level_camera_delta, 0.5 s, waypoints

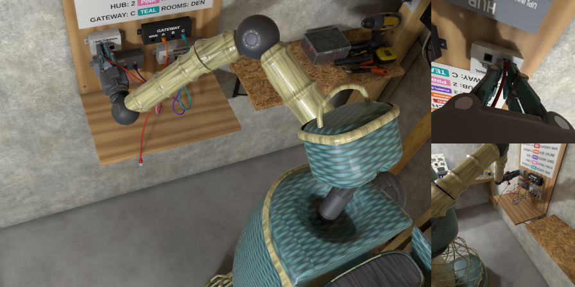R -234 1101 1082, -40 -17 90, -91 2 -40, 12. Base. Camera 2260, 10 82 56, 99 -12 0

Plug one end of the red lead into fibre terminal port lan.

R498501506504503502488 B500500500
